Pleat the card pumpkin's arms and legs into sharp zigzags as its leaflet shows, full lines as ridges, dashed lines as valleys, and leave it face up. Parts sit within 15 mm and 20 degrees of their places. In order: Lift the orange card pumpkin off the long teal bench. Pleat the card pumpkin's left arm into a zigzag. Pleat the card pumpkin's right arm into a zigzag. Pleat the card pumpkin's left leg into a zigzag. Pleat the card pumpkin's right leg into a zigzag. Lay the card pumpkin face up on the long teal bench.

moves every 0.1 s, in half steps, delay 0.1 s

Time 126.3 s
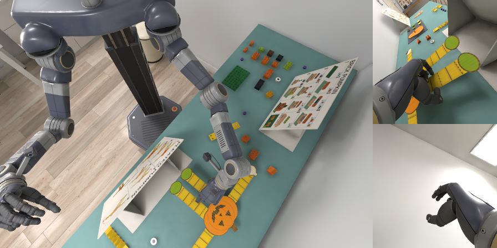C568 R411618243591517462511402483048t515515624i524578625m506578625r490540566l478539560e352683323 L511708259492599509563498578024t516480607i517427608m506455563r490458556l478458551e521663349

L506410508e517458495
L506410510e515458494
L505410511e512458493
L506410510
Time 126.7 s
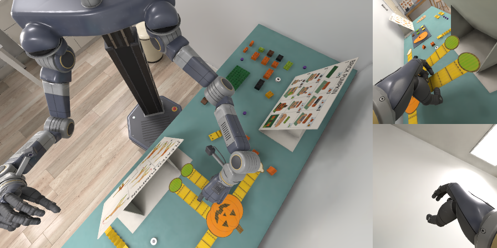C568 R411618243591517462511402483048t515515624i524578625m506578625r490540566l478539560e352683323 L513689261492599509563498578024t516480607i517427608m506455563r490458556l478458551e525655349

L506408510
L506410510
L507410512
L505410511
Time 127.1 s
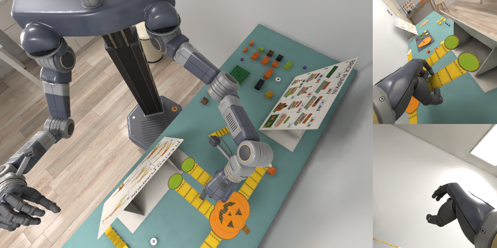C568 R411618243591517462511402483048t515515624i524578625m506578625r490540566l478539560e352683323 L514669262492599509563498578024t516480607i517427608m506455563r490458556l478458551e527646347

L505410511
L506410510e495434489
L505410511
L505410513
